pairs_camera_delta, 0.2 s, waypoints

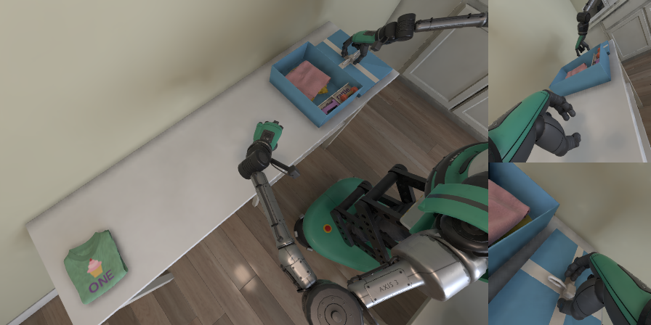R 449 -443 927, 0 33 94, -64 -72 25, 40, tips 15 19 125, 24 74 125, 6 74 125, -10 40 66, -21 39 59. L 96 -76 736, 12 5 99, -35 94 -1, 30, tips 15 -24 124, 24 -69 126, 6 -69 125, -10 -40 66, -21 -39 60. Base. Camera 759, 1 -34 -94

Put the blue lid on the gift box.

R: position x=+8 y=-6 z=+2 grip=-2 thumb thumb_x=+0 thumb_y=+1 thumb_z=-1 index index_x=+0 index_y=-1 index_z=+0 middle middle_x=+0 middle_y=-1 middle_z=+0 ring ring_x=+0 ring_y=+0 ring_z=-1 little little_x=+0 little_y=+0 little_z=-1 | L: position x=+0 y=+0 z=+0 grip=-1 thumb thumb_x=+0 thumb_y=+0 thumb_z=+0 index index_x=+0 index_y=+0 index_z=+0 middle middle_x=+0 middle_y=+0 middle_z=+0 ring ring_x=+0 ring_y=+1 ring_z=-1 little little_x=+0 little_y=+0 little_z=+0 | base forward=+0 left=-1 turn_left=+0.0
